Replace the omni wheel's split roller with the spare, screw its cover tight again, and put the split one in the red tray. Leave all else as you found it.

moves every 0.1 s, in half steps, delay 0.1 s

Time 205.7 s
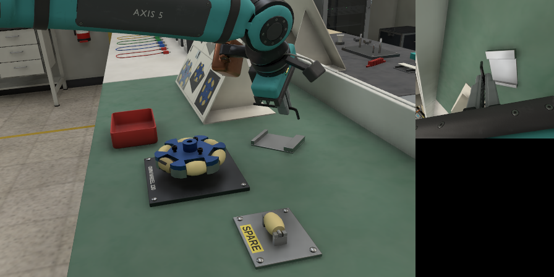C523 R539567432529583548456556430004

hold
hold
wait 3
R498496501
hold
hold
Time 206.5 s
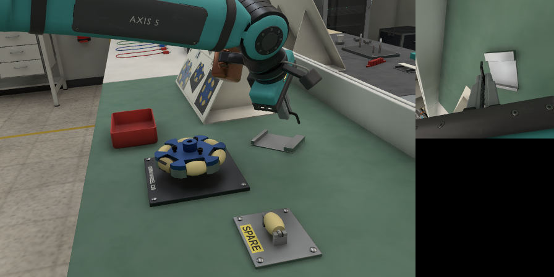C523 R539569432531582548456557431004

hold
R498516501500500500508
R498532501
R500542500
R500536500498500501500
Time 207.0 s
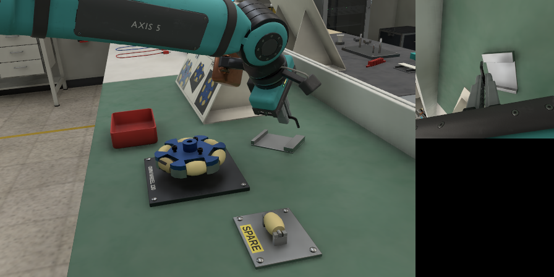C523 R539571433531582548456557431004

R497528495492500505500
R493522493482500512500
R492516488475500516500
R492510488471500518508
R492512488471500518500
